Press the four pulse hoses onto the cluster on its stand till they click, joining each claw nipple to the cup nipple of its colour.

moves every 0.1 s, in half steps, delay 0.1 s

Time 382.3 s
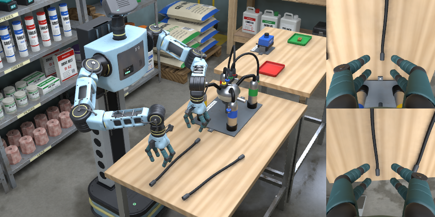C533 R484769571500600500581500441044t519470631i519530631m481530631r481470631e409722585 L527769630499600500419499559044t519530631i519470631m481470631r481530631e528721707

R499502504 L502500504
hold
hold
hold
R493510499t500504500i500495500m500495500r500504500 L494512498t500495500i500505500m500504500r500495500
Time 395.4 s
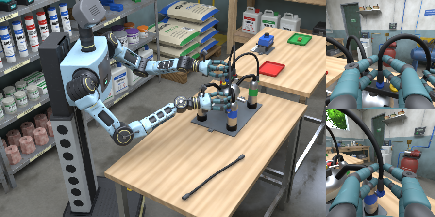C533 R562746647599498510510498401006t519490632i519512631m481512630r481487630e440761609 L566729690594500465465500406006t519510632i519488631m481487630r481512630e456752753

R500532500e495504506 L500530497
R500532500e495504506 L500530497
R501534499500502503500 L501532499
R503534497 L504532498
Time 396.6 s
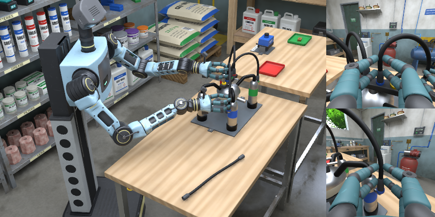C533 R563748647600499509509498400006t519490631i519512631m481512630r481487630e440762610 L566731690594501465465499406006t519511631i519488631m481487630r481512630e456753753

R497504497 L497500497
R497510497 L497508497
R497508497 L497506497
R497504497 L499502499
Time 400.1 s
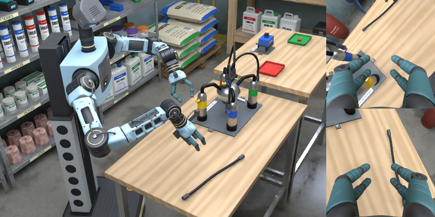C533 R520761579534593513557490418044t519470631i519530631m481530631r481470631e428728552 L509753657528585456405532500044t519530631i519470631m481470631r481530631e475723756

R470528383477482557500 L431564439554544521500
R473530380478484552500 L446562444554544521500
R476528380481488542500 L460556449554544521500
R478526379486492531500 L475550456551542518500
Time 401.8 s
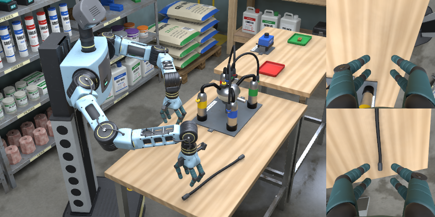C533 R513770544501600501567500426044t519470631i519530631m481530631r481470631e437723554 L498769644500600500412500548044t519530631i519470631m481470631r481530631e481719719

R499498504
hold
hold
R499510504t500505500i500495500m500495500r500505500
R501528508
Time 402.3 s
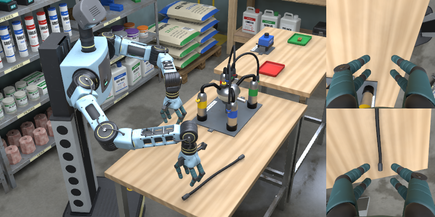C533 R513770545501600501567500426042t519471631i519529631m481529631r481470631e437723554 L499769644500600500412500548044t519530631i519470631m481470631r481530631e481719719

R502554510499500501500t500505500i500495500r500505500
R505572512t500501500i500498500m500499500r500502500
R504576511t500509498i500487497m500487497r500513497
R502570510t500501500i500498500m500498500r500502500
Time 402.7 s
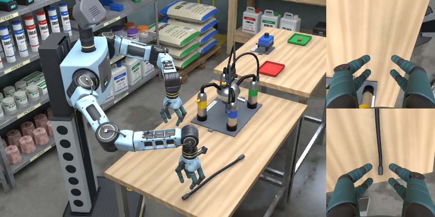C533 R514779546500600500567501426034t519475631i519525631m481526631r481475631e438727556 L499769644500600500412500548044t519530631i519470631m481470631r481530631e481719719

R500556506t500508498i500488497m500488497r500512497
R497546503t500497501i500504501m500504501r500496501
R497532503
R497522503m500506502
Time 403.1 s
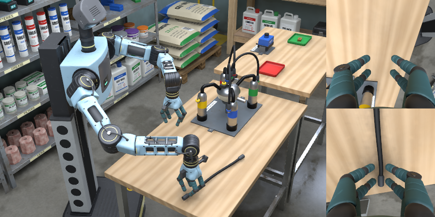C533 R514790546500600500567501426026t519478631i519520630m481521630r481480630e438730558 L499769644500600500412500548044t519530631i519470631m481470631r481530631e481719719

R497512503
hold
hold
hold
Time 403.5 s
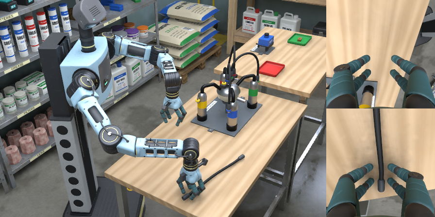C533 R514792547500600500567500426030t519477631i519523631m481523631r481477631e438730558 L499769644500600500412500548044t519530631i519470631m481470631r481530631e481719719

Rt500505500i500495500m500495500r500504500
hold
Rt500505500r500504500
Rt500505500i500495500m500495500r500504500
Rt500505500i500495500m500495500r500504500
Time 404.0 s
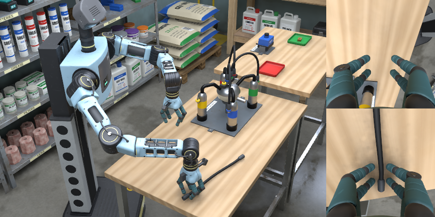C533 R514792547500600500567500426021t519481631i519519631m481520631r481480631e438730558 L499769644500600500412500548044t519530631i519470631m481470631r481530631e481719719

Rt500505500m500495500r500504500
Rt500505500i500495500m500495500r500504500
Rt500505500i500495500m500495500r500504500
Rt500505500m500495500r500504500
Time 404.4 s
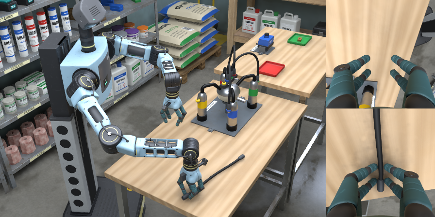C533 R514791547500600500567500426010t519487631i519514631m481515631r481484631e438730558 L499769644500600500412500548044t519530631i519470631m481470631r481530631e481719719

Rt500506500i500495500m500500499r500499500
Rt500507500i500494500r500499500
Rt500505499i500493499m500500499
Rt500519490i500473485m500473487r500527487 L499500501
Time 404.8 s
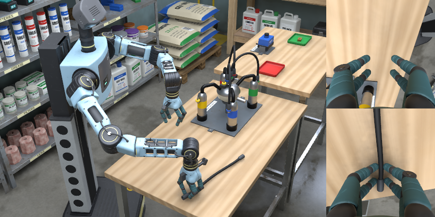C533 R514791547500600500567500426008t519489633i519513633m481516631r481484631e438730558 L499769644500600500412500548044t519530631i519470631m481470631r481530631e481719719

Rt499534476i500454462m500454466r500546466
Rt499543462i500448439m500448444r500553444
Rr500552444
R497498500m500450445
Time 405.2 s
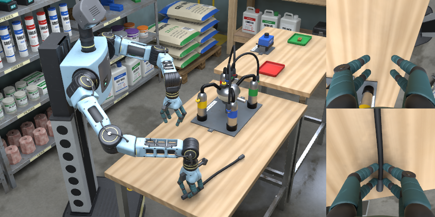C533 R514791547500600501567500426006t519489632i519512632m481511630r481486631e438730558 L499769644500600500412500548044t519530631i519470631m481470631r481530631e481719719

R497490500t499542463
R486482498499496501500e492488488
R470474498500486500500t499539468i500450449m500452453r500550452
R448474502500474500500t500536475i500454459m500456463r500546462
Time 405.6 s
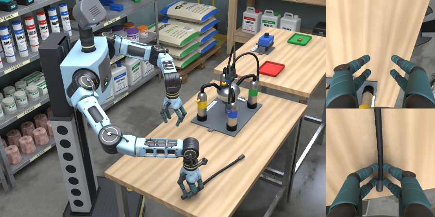C533 R513789546500600500569500428006t519489632i519512632m481511630r481486631e437729556 L499769644500600500412500548044t519530631i519470631m481470631r481530631e481719719

R427480510500462500500t500531480i500458468m500461472r500541471
R414486528500456500500i500459469m500462473r500540472
R409492545500454500500t499534476i500455462m500458466r500545465
R409496561501454501500t499537472i500452455m500454459r500548458
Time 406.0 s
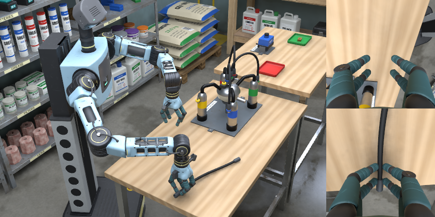C533 R500787549501600499584499446006t519489632i519512632m481511630r481486631e423726549 L499769644500600500412500548044t519530631i519470631m481470631r481530631e481719719

R412498572501458501500t499540468i500450448m500452452r500550451
R417498579503460503500t499542463i500449440m500450445r500552444
R421498583503464503500
R424498583503466503500
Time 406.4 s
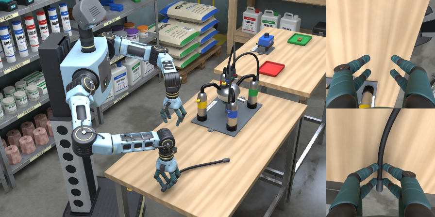C533 R488787560500600499593499464006t519489632i519512632m481511630r481486631e412719544 L499769644500600500412500548044t519530631i519470631m481470631r481530631e481719719

R428498581501468501500
R439498572501474501500
R454498558501480501500
R471498539501488501500
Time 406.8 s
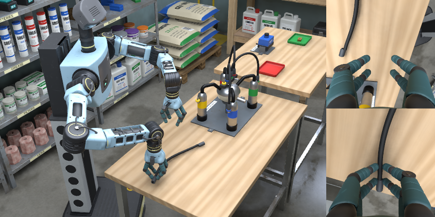C533 R477787572500600499598500481006t519489632i519512632m481511630r481486631e408714543 L499769644500600500412500548044t519530631i519470631m481470631r481530631e481719719

R484500521
Rt499539468i500450449m500453453r500550452
Rt499536475i500454459m500456463r500546462
Rt499531480i500458468m500461471r500541471
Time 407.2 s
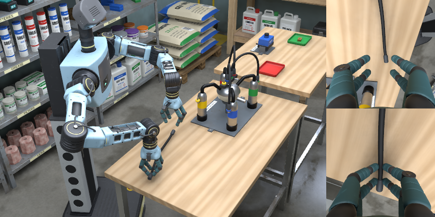C533 R474787576500600500599500485006t519489632i519512632m481511630r481486631e407714543 L499769644500600500412500548044t519530631i519470631m481470631r481530631e481719719

Rt499526484i500464476m500467479r500535478
Rt499525486i500467479m500469482r500533481
hold
Rm500469481
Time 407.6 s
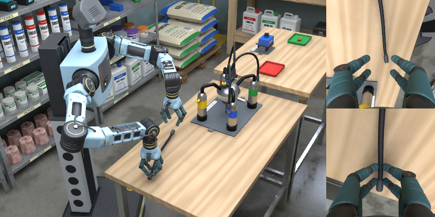C533 R474787576499600500599501485007t519489632i519512632m481511631r481486631e407714543 L499769644500600500412500548044t519530631i519470631m481470631r481530631e481719719

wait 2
L492512503500494500500t500496499i500506499m500506499r500494499
L485528505499488501500t500484496i500524493m500524493r500476493
L478554507499478501500t500494499i500509498m500509498r500491498
L474572509499474501500t500483495i500525491m500525491r500475491e492532509
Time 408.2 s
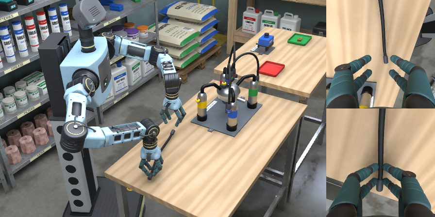C533 R474787576499600500599501485007t519489632i519512632m481511631r481485631e407714543 L497772644500600500410500545024t519522629i519481629m481481629r481519629e481721719

L478580507500478500500t500507502i500490503m500490503r500510503
L486576507500486500500i500488504
L493564505500492500500
L496552504r500509502
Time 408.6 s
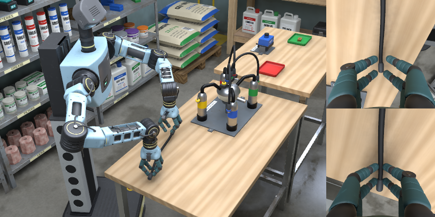C533 R474787576499600500599501485007t519489632i519512632m481511631r481485631e407714543 L494785645500600500406500534029t519524630i519479630m481479630r481521630e479727720

L497538503
L499526501
hold
hold
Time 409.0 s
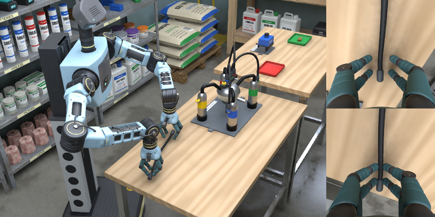C533 R474787576499600500599501485007t519489632i519512632m481511631r481485631e407714543 L494792645499600500405499533037t519527631i519474631m481474631r481526631e478729720

hold
L497500503t500496500i500505500m500505500r500496500
hold
Lt500496500i500505500r500496500
Lt500496500i500506500m500505500r500496500
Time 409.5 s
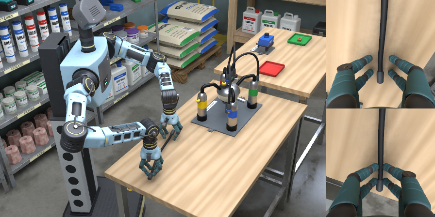C533 R474787576499600500599501485007t519489632i519512632m481511631r481485631e407714543 L494792645500600500405500533031t519523631i519477631m481478631r481524631e478729720

Lt500496500i500506500m500505500r500496500
Lt500496500r500496500
Lt500496500i500506500m500505500r500496500
Lt500496500i500506499m500505500r500496500
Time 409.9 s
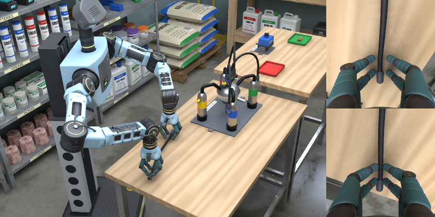C533 R474787576499600500599501485007t519489632i519512632m481511631r481485631e407714543 L494792645500600500405500533020t519518631i519482631m481483631r481519631e478729720

Lt500496500r500496500
Lt500496500i500505500m500505500r500496500
Lt500496500i500504500m500505500r500499500
Lt500496500i500504500m500500499r500501500
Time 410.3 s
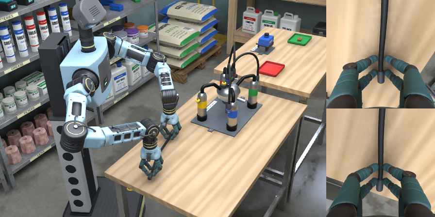C533 R474787576499600500599501485007t519489632i519512632m481511631r481485631e407714543 L494791645500600500405500533010t519514631i519487631m481486631r481516631e478729720

Lt500496500i500505500m500499500
Lt500495500i500505500
Lt500495500i500506500
Lt500494499i500507499
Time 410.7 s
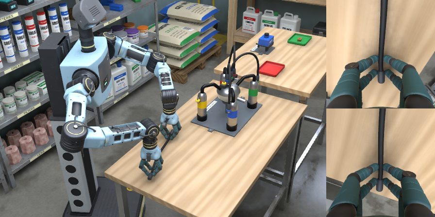C533 R474787576500600500599501485007t519489632i519512632m481511631r481485631e407714543 L494791645500600500405500533008t519512632i519488632m481485631r481517631e478729720

Lt500482490i500527485m500526487r500475488
Lt500467477i500546461m500545465r500455467
R499494501 L499500501t500458464i500552438m500551444r500448446
R500480506 L502484504i500551439
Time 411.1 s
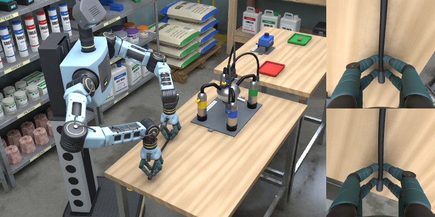C533 R474787576499600500599501485007t519489632i519512632m481511631r481485631e407714543 L494791645500600500405500533006t519512632i519489632m481489630r481514630e478729720

R505460510 L506464508
R515428519 L517428517t500461470i500550448m500547454r500452455
R526402528 L526400528t500465475i500546458m500543463r500455464
R538384542501500499500t499527484i500464475m500466478r500536477 L539380540499498499500t500469481i500542467m500538472r500461473
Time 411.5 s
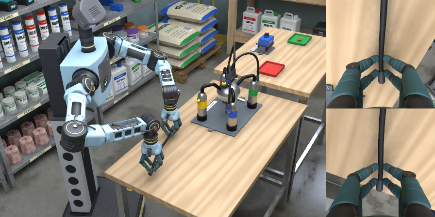C533 R476777578500600500599500485007t519489632i519512632m481511631r481485631e409714543 L497782647500600500405500533006t519512632i519489632m481489630r481514630e480725722

R543380554504502496500t499531481i500459469m500461472r500541471 L550374549494496498500t500470482i500541469m500537473r500461474e518442546
R547386565509508490500t499534476i500455462m500457465r500545464 L562376557488490495500t500467477i500545461m500541466r500457467
R544396577515514484500t499537472i500452455m500454458r500548458e559522518 L572380558480484490500t500463473i500548454m500545459r500454460
R542412588524520476500t499540468i500450448m500452451r500551451e545510513 L580388557469476486500t500461469i500550447m500547453r500451454
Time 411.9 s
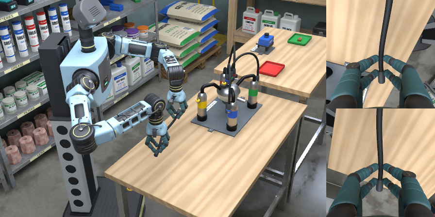C533 R484758588505600504598496481006t519489632i519512632m481511630r481486631e418719545 L507762656503600494404504528006t519512632i519489632m481489630r481515630e483716732

R539426598531526468500t499542463i500449440m500451444r500552443e527506508 L587394556459468480500t500458465i500551440m500549446r500449447
R539440607537532461500e519510509 L591402557453462477500
R540448612540534458500 L594406557447460475500
R544454619541536456500t499541466i500449444m500451448r500551447 L594414557446458474500
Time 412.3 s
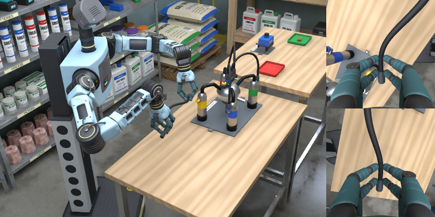C533 R493746607530593522590481460006t519489632i519512631m481511630r481486631e422720547 L524743665520593468402522502006t519512631i519489632m481489630r481514630e481714747

R547460622543536458500t499538472i500452454m500454457r500548457 L594424554446458474500
R553466624543536458500t499539470i500451452m500453455r500549454 L590432553446458474500
R556472624540536458500t499541466i500449444m500451448r500551447 L588440551446458474500
R557478625540536458500t499542463i500449440m500451444r500552443 L582446549446458474500
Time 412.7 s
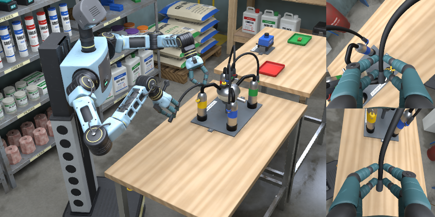C533 R501741625553578532575474440006t519489632i519512631m481511630r481486631e429728552 L538732672540578451408531474006t519512631i519490632m481489630r481514630e476716759

R557480625541536456500 L577454546446458474500
R558484621541536456500i500449441 L569460542444456472500
R557488617540536455500 L560466537444456472500e467532535
R556492608540536455500 L553472531444456472500e469540523
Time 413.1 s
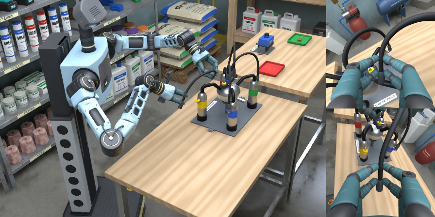C533 R512737646577555534554475419006t519489632i519511631m481511630r481486631e439741566 L551724679563553443423530443006t519512631i519490632m481489630r481514630e470721766

R553494603540536455500 L547476525446458474500
R550498595540536455500 L537482519446458474500
R546500586540536455500 L529486510446458474500
R540502575538536457500e490560614 L517490502446460474500
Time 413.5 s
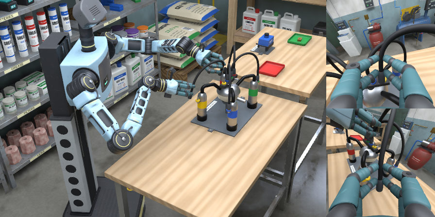C533 R523735664595523523527487404006t519489632i519511631m481511630r481486631e442754586 L560720684584522450447516417006t519512631i519490631m481489630r481514630e466730766

R534502562536534460500 L510492495450462475500
R523502547526526467500 L502496494459468480500
R513502530518518476500 L500498494471474485500
R505502515510510485500 L497500495481484491500
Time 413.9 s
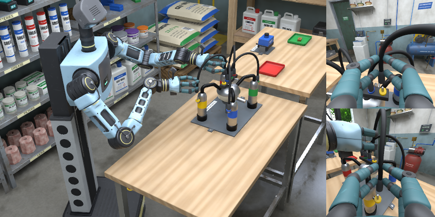C533 R527735671599504512512498401006t519489632i519511631m481510630r481486631e440760601 L561719683592504462462503408006t519512631i519490631m481489630r481514630e462746756

Rt499541466i500450445m500452448r500551447
Rt499538472i500452455m500454458r500548457
Rt499534477i500456464m500459466r500544466
Rt500529483i500462473m500464475r500539475
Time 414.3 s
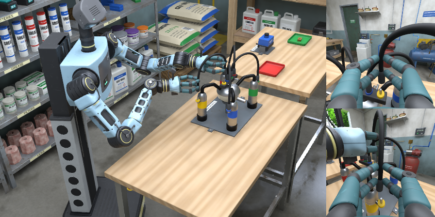C533 R528735672600500510510500400006t519489632i519511631m481511630r481486631e440761603 L561719683594500465465499406006t519512631i519490631m481489630r481514630e460749753

Rt500525486i500467479m500470481r500533480
hold
hold
R498500496 L497498495
hold
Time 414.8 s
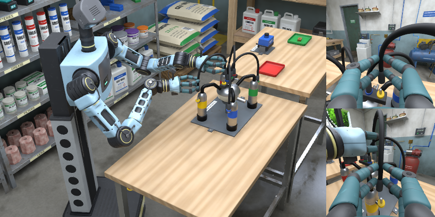C533 R528735671600500510510500400007t519489632i519512631m481511630r481485631e440761602 L561719683594500465465499406006t519512631i519490631m481489630r481514630e460749752

L497498495
hold
L497498497
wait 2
R499510499494500500500 L497508500504500498500
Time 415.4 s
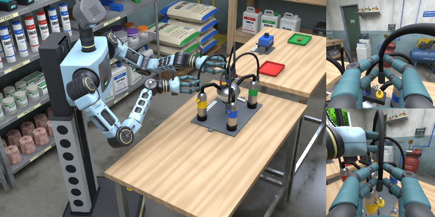C533 R528735671600500510510500400007t519489632i519512631m481511630r481485631e439761602 L561719682594500465465499406006t519512631i519490631m481489630r481514630e460749752

R496522499492500501500 L497520500505500497500
R496536499486500501500 L497534500510500495500
R494542500486500501500 L497540500510500495500
R496540499 L497540500
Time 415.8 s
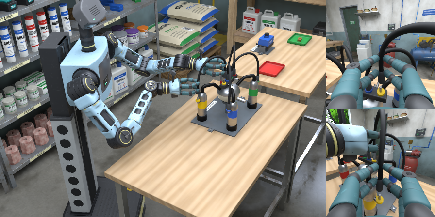C533 R528740671600501510510494401007t519489632i519512631m481511630r481485631e438761601 L561723683594500465465504406006t519512631i519490631m481489630r481514630e458751752

R496534499e495502493 L497534500
R497524497 L497524500
R499518499 L497518500
R499520499t499527484i500464476m500467478r500536477 L499518499m500549445
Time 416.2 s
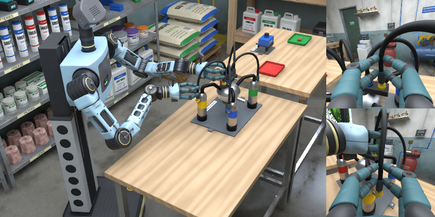C533 R527745671600501509510492401007t519489632i519512631m481511630r481485631e437762600 L561728683594499465465506407006t519512631i519490631m481489630r481514630e456753752

R499526499t499531481i500459470m500462472r500541471 L500524497
R501530499t499534476i500455462m500458465r500545464 L500530497e493506499
R501532499t499537472i500452455m500454458r500549457 L500530497
R501532499t499540468i500450448m500452451r500551450 L501532499
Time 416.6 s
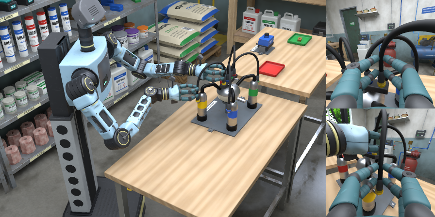C533 R527747671600500510510492401006t519489632i519511631m481511630r481485631e437762600 L560730683594498465465506407006t519512631i519490631m481489630r481514630e455754751

R503532497t499542463i500449441m500451444r500552443 L504532498
R504526498
L504528498
R501514499 L504512498
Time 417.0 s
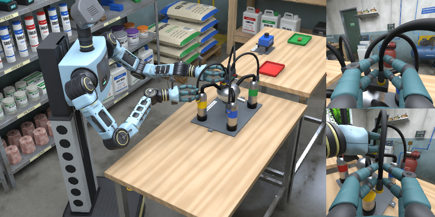C533 R527748671600499510509492401006t519489632i519511631m481511630r481485631e436762600 L560731683594497465465506407006t519512631i519490631m481489630r481514630e455754751

R501504499 L501502499
R501498499 L501496499
R501494499 L501492499
hold
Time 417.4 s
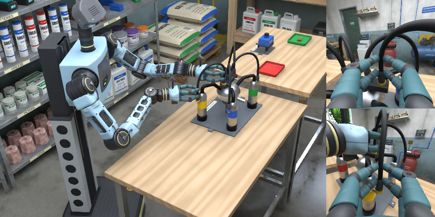C533 R527747671600501510510492401006t519489632i519511631m481510630r481486631e436763601 L561730683594499465465506407006t519512631i519490631m481489630r481514630e456754751

hold
R499504499r500552443 L499502499
R499510499 L497508497
R499508499
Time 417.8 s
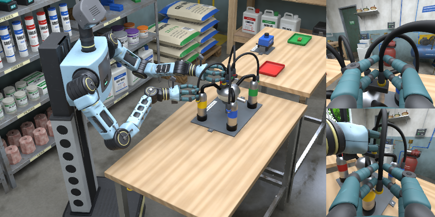C533 R527747671600501509510492401006t519489632i519511631m481510630r481486631e436763601 L561730683594499465465506407006t519512631i519490631m481489630r481514630e456754752

R499506499e505496497 L499504499
R499504499
hold
hold
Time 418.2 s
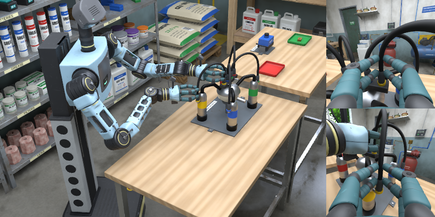C533 R527747671600501509510492401006t519489632i519511631m481510630r481486631e437762600 L561730683594499465465506407006t519512631i519490631m481489630r481514630e455754751

Rt499542465i500449443m500451446r500552445 Lt500458465i500551441m500549446r500450448
Rt499530479i500458464m500460467r500543465 Lt500470479i500542463m500540467r500459468
Rt500501496i500488492m500492494r500512493 Lt500499496i500512491m500508494r500491494
Rt500476500i500523500m500524501r500480500 Lt500523500i500476500m500477501r500520501
Rt499472500i500529500m500529501r500475500 Lt500527500i500470500m500471501r500525501
Rt499472500i500533500m500532500r500473499 Lt500528501i500465500m500468501r500528501
